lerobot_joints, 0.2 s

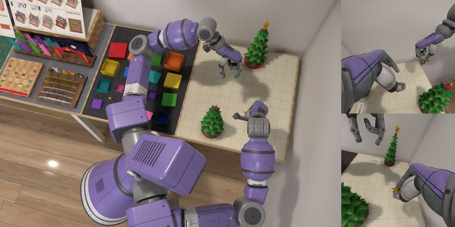R joints 112 14 -68 89 74 -71 37, 528 127 239, -18 21 -96, 76 65 0, 0, tips 15 35 124, 17 51 125, 6 44 64, -10 42 56. L joints 112 75 -58 97 111 -75 14, 496 285 310, -15 -43 -89, -94 33 0, 22, tips 15 -22 125, 15 -73 125, 6 -44 74, -10 -40 66. Torso joints 392. Base. Camera 191 -259 1437, 2 37 -93, 96 -25 -8
{"right_j1.pos": 112.2, "right_j2.pos": 14.1, "right_j3.pos": -67.6, "right_j4.pos": 88.9, "right_j5.pos": 74.3, "right_j6.pos": -71.2, "right_j7.pos": 37.0, "right_grip.pos": 0, "right_thumb_x.pos": 14.6, "right_thumb_y.pos": 35.5, "right_thumb_z.pos": 124.1, "right_index_x.pos": 16.6, "right_index_y.pos": 51.3, "right_index_z.pos": 125.4, "right_middle_x.pos": 6.2, "right_middle_y.pos": 43.9, "right_middle_z.pos": 63.8, "right_ring_x.pos": -9.8, "right_ring_y.pos": 42.0, "right_ring_z.pos": 56.4, "left_j1.pos": 112.1, "left_j2.pos": 74.9, "left_j3.pos": -57.9, "left_j4.pos": 97.4, "left_j5.pos": 111.4, "left_j6.pos": -75.0, "left_j7.pos": 14.1, "left_grip.pos": 23, "left_thumb_x.pos": 15.3, "left_thumb_y.pos": -21.6, "left_thumb_z.pos": 124.8, "left_index_x.pos": 15.3, "left_index_y.pos": -72.7, "left_index_z.pos": 125.1, "left_middle_x.pos": 6.4, "left_middle_y.pos": -43.7, "left_middle_z.pos": 74.0, "left_ring_x.pos": -9.8, "left_ring_y.pos": -39.8, "left_ring_z.pos": 66.3, "t1.pos": 391.9, "forward.pos": 0.0, "left.pos": 0.0, "turn_left.pos": 0.0}

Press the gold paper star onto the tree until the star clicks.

{"right_j1.pos": 116.2, "right_j2.pos": 12.2, "right_j3.pos": -65.6, "right_j4.pos": 90.5, "right_j5.pos": 80.6, "right_j6.pos": -74.2, "right_j7.pos": 34.3, "right_grip.pos": 0, "right_thumb_x.pos": 16.7, "right_thumb_y.pos": 48.0, "right_thumb_z.pos": 119.6, "right_index_x.pos": 19.0, "right_index_y.pos": 39.2, "right_index_z.pos": 120.4, "right_middle_x.pos": 6.2, "right_middle_y.pos": 43.9, "right_middle_z.pos": 63.0, "right_ring_x.pos": -9.8, "right_ring_y.pos": 42.3, "right_ring_z.pos": 55.7, "left_j1.pos": 112.2, "left_j2.pos": 74.9, "left_j3.pos": -57.9, "left_j4.pos": 97.4, "left_j5.pos": 111.4, "left_j6.pos": -75.1, "left_j7.pos": 14.1, "left_grip.pos": 23, "left_thumb_x.pos": 14.7, "left_thumb_y.pos": -21.8, "left_thumb_z.pos": 124.8, "left_index_x.pos": 15.3, "left_index_y.pos": -72.6, "left_index_z.pos": 125.1, "left_middle_x.pos": 6.4, "left_middle_y.pos": -43.9, "left_middle_z.pos": 74.1, "left_ring_x.pos": -9.8, "left_ring_y.pos": -39.7, "left_ring_z.pos": 66.4, "t1.pos": 391.3, "forward.pos": -0.1, "left.pos": 0.0, "turn_left.pos": 0.0}
